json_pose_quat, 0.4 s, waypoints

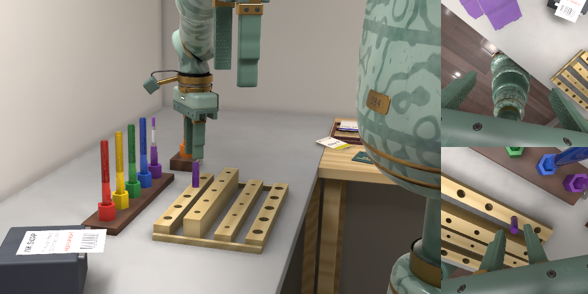R 315 -420 903, 1 0 -100, 24 -97 0, 28. L 350 50 1139, 0 0 -100, 0 -100 0, 110. Base. Camera 506 709 1238, -20 -94 -28, -98 21 2
{"right": {"position": [0.315, -0.420, 0.903], "rotation": [0.000, -0.993, -0.121, -0.003], "gripper": 0.028}, "left": {"position": [0.350, 0.050, 1.139], "rotation": [0.000, 1.000, 0.000, 0.000], "gripper": 0.110}, "base": [0.000, 0.000, 0.000]}

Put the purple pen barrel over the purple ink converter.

{"right": {"position": [0.313, -0.418, 0.855], "rotation": [0.000, -0.914, -0.405, -0.003]}, "left": {"position": [0.350, 0.049, 1.138]}}
